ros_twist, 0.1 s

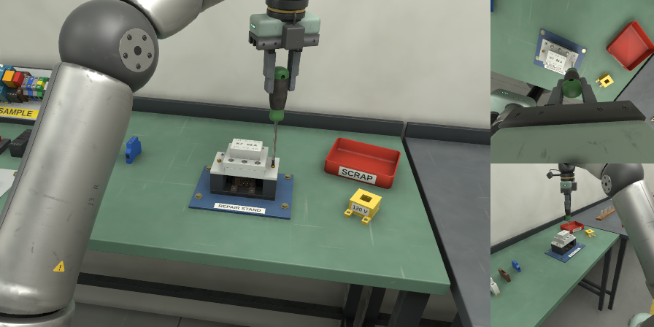R 577 -235 239, 0 0 -100, 46 -89 0, 31. Camera -161 -262 535, 84 9 -54, 14 -99 4

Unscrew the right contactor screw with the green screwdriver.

twist: {linear: {x: -0.001, y: 0.002, z: 0.000}, angular: {x: 0.04, y: -0.02, z: 2.26}}
gripper: {position: 0.022}
